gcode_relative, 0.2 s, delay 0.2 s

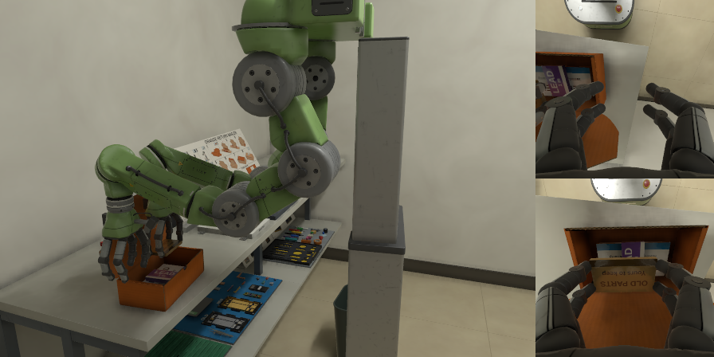R 460 -17 122, 0 -1 -100, 0 100 -1, 88, tips 19 -53 147, 18 51 147, -18 50 147, -18 -53 146. L 447 177 144, 0 -1 -100, 1 100 -1, 59, tips 18 37 146, 18 -38 147, -18 -37 147, -18 37 146. Base. Camera -131 961 596, 27 -93 -25, -96 -27 -2

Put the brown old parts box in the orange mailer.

T1 G91 G1 X1.6 Y3.6 Z-0.4 A0.0 B0.0 C0.0 S73.1
T2 G91 G1 X-0.1 Y-0.5 Z0.1 A0.0 B0.0 C0.0 S58.6
